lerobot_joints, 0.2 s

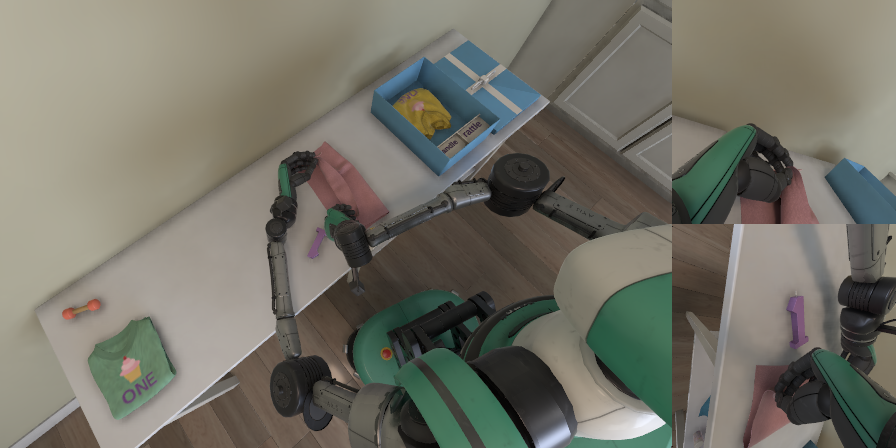R joints 85 -12 -91 79 42 -98 15, 453 133 33, 25 -70 -67, 56 67 -49, 0, tips 16 46 122, 21 57 125, 4 54 124, -12 52 122, -28 54 109. L joints 33 38 -28 81 125 -22 -6, 651 160 59, 26 -94 -20, -96 -24 -12, 0, tips 15 -45 121, 22 -58 124, 4 -58 124, -13 -56 121, -27 -58 109. Torso joints 198. Base. Camera 236 293 759, 30 -15 -94, -42 -91 1
{"right_j1.pos": 85.2, "right_j2.pos": -11.7, "right_j3.pos": -91.2, "right_j4.pos": 78.5, "right_j5.pos": 42.2, "right_j6.pos": -98.3, "right_j7.pos": 15.5, "right_grip.pos": 0, "right_thumb_x.pos": 15.8, "right_thumb_y.pos": 45.7, "right_thumb_z.pos": 121.7, "right_index_x.pos": 21.2, "right_index_y.pos": 56.8, "right_index_z.pos": 124.7, "right_middle_x.pos": 4.3, "right_middle_y.pos": 53.9, "right_middle_z.pos": 124.0, "right_ring_x.pos": -12.0, "right_ring_y.pos": 52.5, "right_ring_z.pos": 121.8, "right_little_x.pos": -28.0, "right_little_y.pos": 53.7, "right_little_z.pos": 109.2, "left_j1.pos": 33.4, "left_j2.pos": 37.9, "left_j3.pos": -27.7, "left_j4.pos": 81.2, "left_j5.pos": 125.0, "left_j6.pos": -22.1, "left_j7.pos": -5.7, "left_grip.pos": 0, "left_thumb_x.pos": 15.2, "left_thumb_y.pos": -45.0, "left_thumb_z.pos": 121.3, "left_index_x.pos": 21.6, "left_index_y.pos": -58.1, "left_index_z.pos": 124.3, "left_middle_x.pos": 4.3, "left_middle_y.pos": -57.7, "left_middle_z.pos": 123.6, "left_ring_x.pos": -12.6, "left_ring_y.pos": -55.6, "left_ring_z.pos": 121.5, "left_little_x.pos": -27.2, "left_little_y.pos": -57.8, "left_little_z.pos": 109.2, "t1.pos": 197.6, "forward.pos": 0.0, "left.pos": 0.0, "turn_left.pos": 0.0}

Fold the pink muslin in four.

{"right_j1.pos": 85.2, "right_j2.pos": -13.2, "right_j3.pos": -91.4, "right_j4.pos": 76.7, "right_j5.pos": 42.2, "right_j6.pos": -98.8, "right_j7.pos": 15.4, "right_grip.pos": 0, "right_thumb_x.pos": 16.6, "right_thumb_y.pos": 50.2, "right_thumb_z.pos": 120.0, "right_index_x.pos": 20.6, "right_index_y.pos": 52.0, "right_index_z.pos": 123.4, "right_middle_x.pos": 4.3, "right_middle_y.pos": 53.8, "right_middle_z.pos": 124.2, "right_ring_x.pos": -12.1, "right_ring_y.pos": 52.4, "right_ring_z.pos": 121.8, "right_little_x.pos": -28.0, "right_little_y.pos": 53.6, "right_little_z.pos": 109.2, "left_j1.pos": 32.4, "left_j2.pos": 36.8, "left_j3.pos": -25.5, "left_j4.pos": 80.3, "left_j5.pos": 126.0, "left_j6.pos": -23.8, "left_j7.pos": -7.7, "left_grip.pos": 0, "left_thumb_x.pos": 16.1, "left_thumb_y.pos": -51.4, "left_thumb_z.pos": 118.6, "left_index_x.pos": 21.0, "left_index_y.pos": -52.4, "left_index_z.pos": 122.3, "left_middle_x.pos": 4.3, "left_middle_y.pos": -58.0, "left_middle_z.pos": 123.5, "left_ring_x.pos": -12.6, "left_ring_y.pos": -55.6, "left_ring_z.pos": 121.5, "left_little_x.pos": -27.2, "left_little_y.pos": -57.7, "left_little_z.pos": 109.2, "t1.pos": 197.5, "forward.pos": 0.0, "left.pos": 0.0, "turn_left.pos": 0.0}
